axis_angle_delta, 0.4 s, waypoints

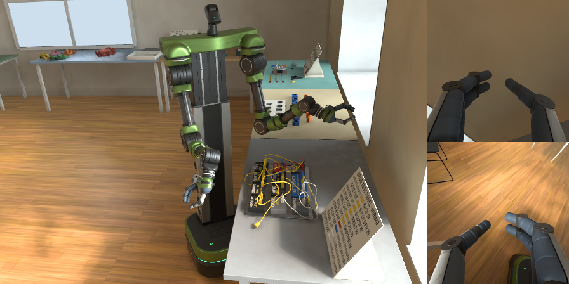R 638 -368 135, -5 -68 -73, -94 -23 27, 25, tips 0 -21 146, 12 20 147, -12 20 147. L 564 555 379, 46 88 7, 67 -30 -68, 24, tips 0 21 145, 12 -20 146, -12 -20 147. Base. Camera 2089 -711 1147, -86 28 -43, 34 94 -6

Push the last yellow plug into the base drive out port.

right position: 0.0 0.0 0.0
left position: -6.4 6.1 -2.0; rotation: -0.69 -0.54 0.47 33.3; gripper: 2.4; thumb: 0.0 0.0 0.0; index: 0.0 0.0 -0.1; middle: 0.0 0.0 -0.1
base: 0.0 0.0 0.0
